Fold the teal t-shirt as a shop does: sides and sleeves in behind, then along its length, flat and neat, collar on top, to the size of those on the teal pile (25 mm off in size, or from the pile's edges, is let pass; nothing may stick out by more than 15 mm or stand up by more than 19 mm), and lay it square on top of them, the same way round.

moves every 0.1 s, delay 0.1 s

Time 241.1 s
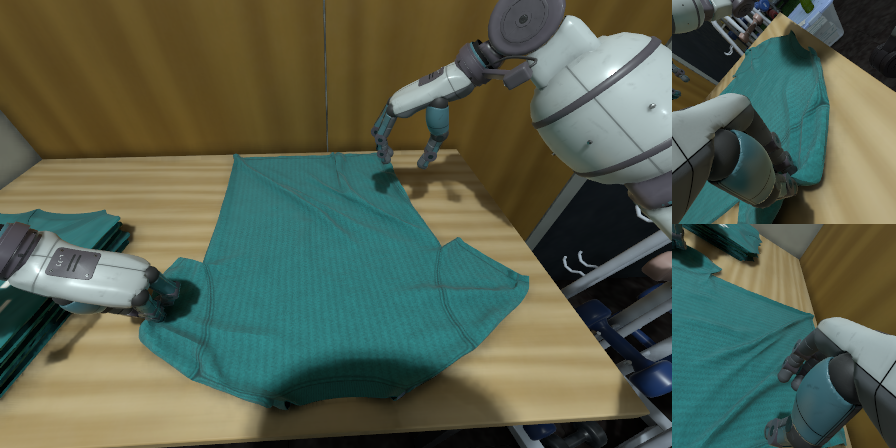C544 R532568372499600505406498533050t521523654i530593655m506593655e630571299 L426599305499598521400501492000t522455654i530437655m506440654e327537211 E497544

R494500503
R487500506
R481500508500499500500
R478500509
R477501511500499500500
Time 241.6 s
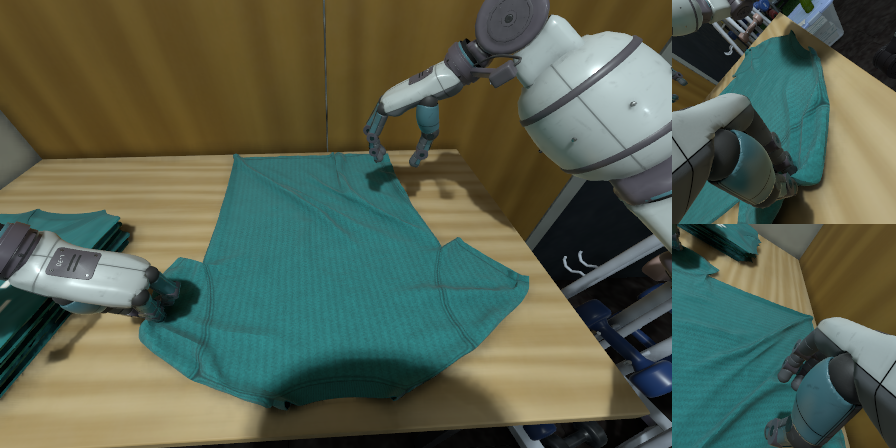C544 R526568374499600505405498532050t521523654i530593655m506593655e624571304 L426599305499598521400501492000t522455654i530437655m506440654e327537211 E497544

R474501512
R471501513500499500500
R469501514
R468502515501498500500
R466502515501498500500
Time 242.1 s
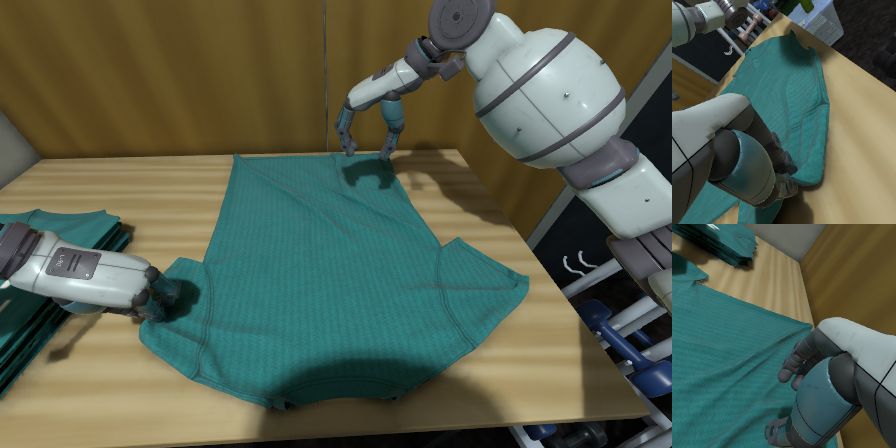C544 R511569382499600505405498530050t521523654i530593655m506593655e610571314 L426599305499598521400501492000t522455654i530437655m506440654e327537211 E497544

R465503516
R463504517500499500500
R462503518501498500500e469493516
R462504518501498500500
R462504518501498500500
